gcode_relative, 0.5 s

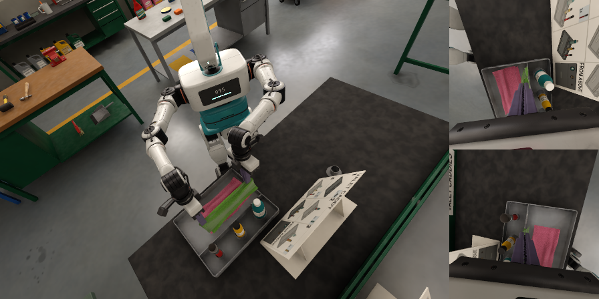R 676 -257 218, 20 2 -98, -89 -43 -19, 2. L 572 -34 216, 7 -6 -100, 91 42 4, 2. Base. Camera 1015 -77 1044, -61 0 -80, 28 94 -21

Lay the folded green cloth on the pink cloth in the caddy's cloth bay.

T1 G91 G1 X-2.2 Y-5.8 Z-37.6 A-0.4 B0.3 C0.0 S0.2
T2 G91 G1 X-0.8 Y-6.0 Z-37.1 A0.0 B0.0 C0.0 S0.4
